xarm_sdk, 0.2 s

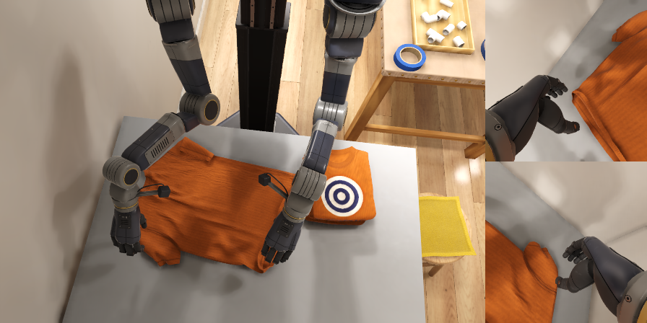R 583 -265 879, 0 0 -100, 100 4 0, 45, tips 15 17 124, 21 77 125, 4 77 125, -12 78 122, -27 80 109. L 548 108 889, 1 0 -100, -93 37 -1, 74, tips 15 -2 124, 21 -92 126, 4 -91 125, -12 -92 122, -28 -88 109. Base. Camera 739 56 1890, -38 -6 -92, -13 99 -1
right.set_servo_cartesian([582.6, -264.8, 879.3, -179.9, 0.1, 92.1])
right.set_gripper_position(402)
right.move_thumb(14.9, 16.7, 124.4)
right.move_index(21.1, 77.2, 125.4)
right.move_middle(4.2, 77.1, 125.4)
right.move_ring(-12.5, 77.9, 121.8)
right.move_little(-27.4, 79.8, 109.4)
left.set_servo_cartesian([548.0, 108.4, 889.0, -179.7, 0.4, -111.9])
left.set_gripper_position(657)
left.move_thumb(15.0, -2.3, 124.4)
left.move_index(20.9, -91.6, 125.9)
left.move_middle(4.2, -91.4, 125.2)
left.move_ring(-12.3, -91.5, 121.9)
left.move_little(-27.5, -87.8, 109.1)
base.move(0.0, 0.0, 0.0)

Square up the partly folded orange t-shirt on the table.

right.set_servo_cartesian([588.0, -261.1, 875.6, -179.8, 0.1, 96.1])
right.move_thumb(15.0, 16.5, 124.4)
right.move_index(21.0, 77.5, 125.5)
right.move_middle(4.2, 76.6, 125.5)
right.move_ring(-12.5, 78.2, 121.7)
right.move_little(-27.4, 79.6, 109.4)
left.set_servo_cartesian([554.9, 103.2, 886.3, -179.7, 0.4, -114.4])
left.set_gripper_position(479)
left.move_thumb(15.0, -14.3, 124.4)
left.move_index(20.9, -81.6, 124.9)
left.move_middle(4.2, -79.4, 125.2)
left.move_ring(-12.3, -80.5, 121.9)
left.move_little(-27.8, -83.3, 109.2)
base.move(-0.1, -0.1, 0.0)
